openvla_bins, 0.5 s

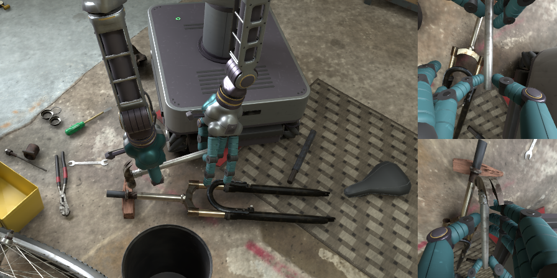R -188 90 1523, 2 43 90, -34 -85 41, 16, tips 0 -30 231, 37 14 234, 0 14 235, -37 14 234. L -12 41 1547, -30 68 67, -34 -74 59, 15, tips 0 25 231, 37 -124 232, 0 -19 234, -37 -124 232. Camera 1402, 7 -64 -76

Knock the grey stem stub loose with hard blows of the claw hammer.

112 141 125 138 125 118 1 128 128 128 128 128 128 128 128 128 128 128 128 110 133 123 127 124 124 1 128 128 128 128 128 128 128 128 128 128 128 128
